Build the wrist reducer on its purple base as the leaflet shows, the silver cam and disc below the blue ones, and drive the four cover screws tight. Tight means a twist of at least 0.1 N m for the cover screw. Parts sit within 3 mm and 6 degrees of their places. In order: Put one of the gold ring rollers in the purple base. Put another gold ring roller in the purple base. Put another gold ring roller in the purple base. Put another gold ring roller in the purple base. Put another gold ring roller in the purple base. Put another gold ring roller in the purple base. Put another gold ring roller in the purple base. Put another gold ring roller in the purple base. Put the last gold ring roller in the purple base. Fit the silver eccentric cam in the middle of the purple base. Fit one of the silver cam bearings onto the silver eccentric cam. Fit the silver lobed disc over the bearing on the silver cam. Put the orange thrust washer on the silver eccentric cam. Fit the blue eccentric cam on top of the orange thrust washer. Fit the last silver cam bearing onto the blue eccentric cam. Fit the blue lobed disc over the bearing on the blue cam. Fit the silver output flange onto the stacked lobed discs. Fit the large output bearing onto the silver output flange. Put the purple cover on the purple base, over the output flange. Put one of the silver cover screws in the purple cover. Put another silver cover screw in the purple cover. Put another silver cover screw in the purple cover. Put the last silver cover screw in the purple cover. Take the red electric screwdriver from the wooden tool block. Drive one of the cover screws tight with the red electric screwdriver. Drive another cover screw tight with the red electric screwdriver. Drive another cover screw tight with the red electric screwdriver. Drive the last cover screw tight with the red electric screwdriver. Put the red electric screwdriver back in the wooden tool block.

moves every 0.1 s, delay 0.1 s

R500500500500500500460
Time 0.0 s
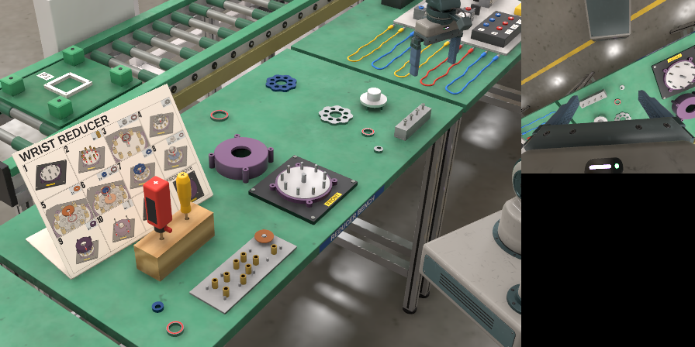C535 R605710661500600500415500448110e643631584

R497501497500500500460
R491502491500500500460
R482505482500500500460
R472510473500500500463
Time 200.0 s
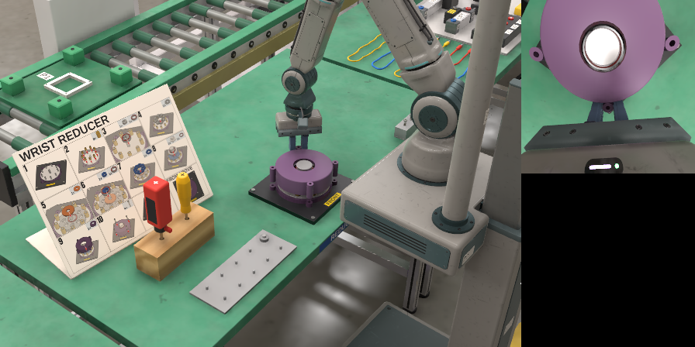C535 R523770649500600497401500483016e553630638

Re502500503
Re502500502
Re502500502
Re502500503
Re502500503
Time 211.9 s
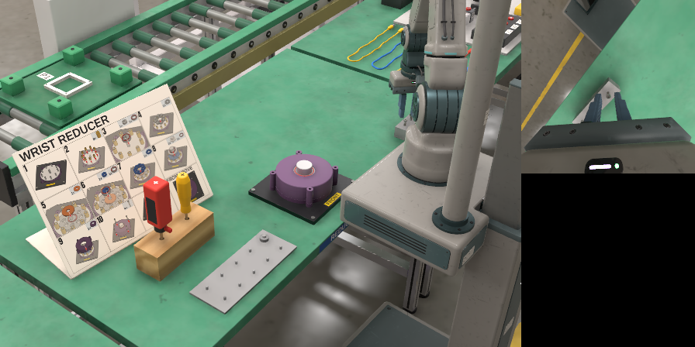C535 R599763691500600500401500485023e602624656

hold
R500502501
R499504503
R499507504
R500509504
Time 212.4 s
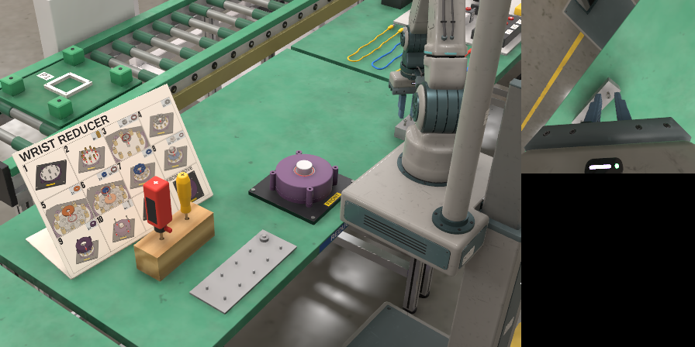C535 R599763692500600500401500485023e602624657

R500511503
R500511501
R500508500
R500505500
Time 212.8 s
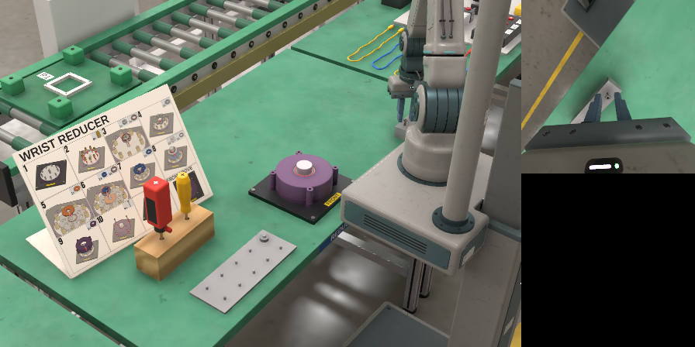C535 R599768693500600500401500485023e601627661

R500502500
R500501500
R500500499500500500477
hold
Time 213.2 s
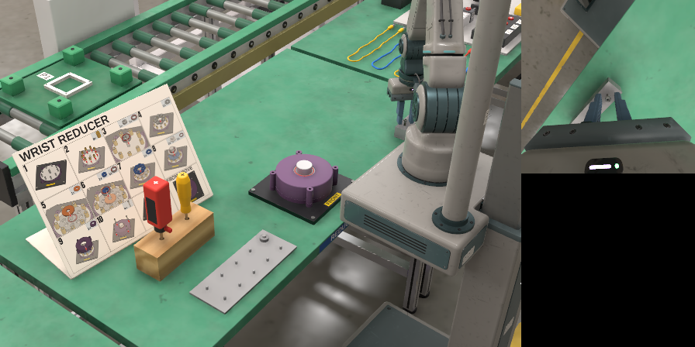C535 R599769693500600500401500485023e601628663

R500500500
hold
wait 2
R500496500
R500491500
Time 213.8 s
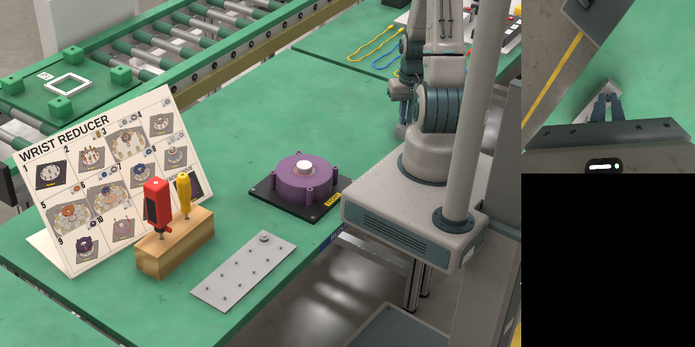C535 R599769693500600500401500485010e601628663

R500484500
R500479500
R500477500
R499479499
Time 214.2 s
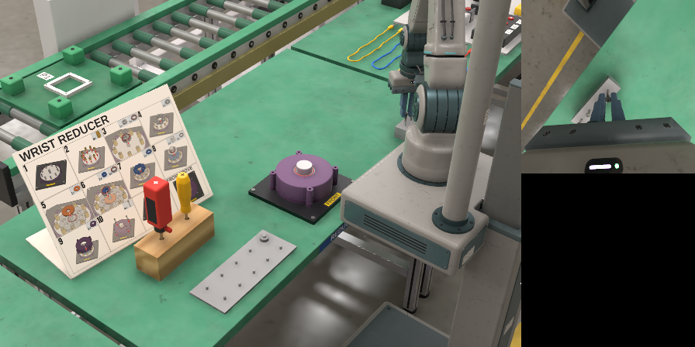C535 R599762693500600500401500485010e602624657

R493485497
R484490494
R469492488
R458492482
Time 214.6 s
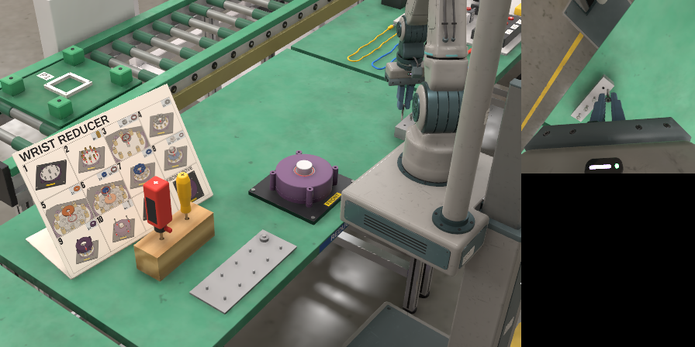C535 R595756691500600500401500485010e600621650

R450492477
R448493475
R448494474
R449495472
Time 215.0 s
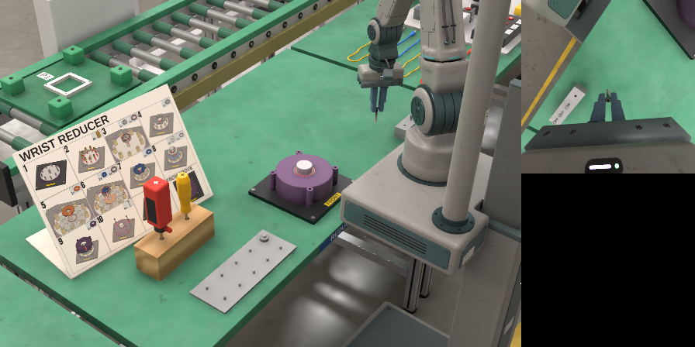C535 R574753681500600501401500485010e592618642

R450495470
R451495469
R452496468e487499490
R452496467
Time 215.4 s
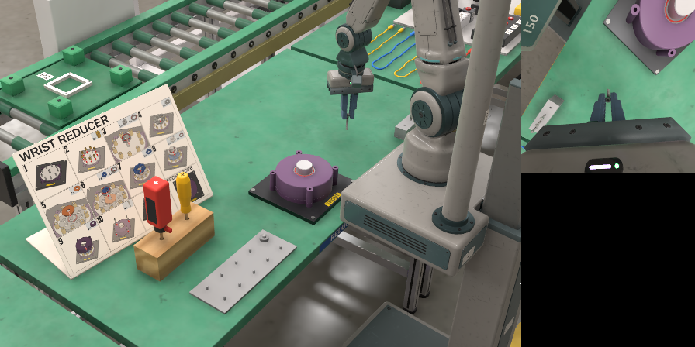C535 R553751668500600501401500485010e585617635

R453497465
R454497464
R455498463
R456498461
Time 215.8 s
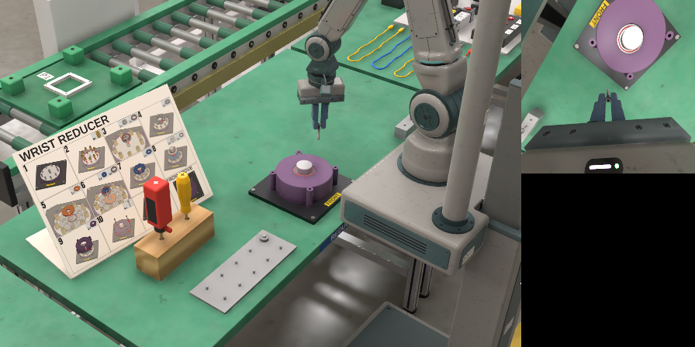C535 R534750654500600501401500485010e578617631

R457499460500499500500
R458499459
R461501460
R465502462
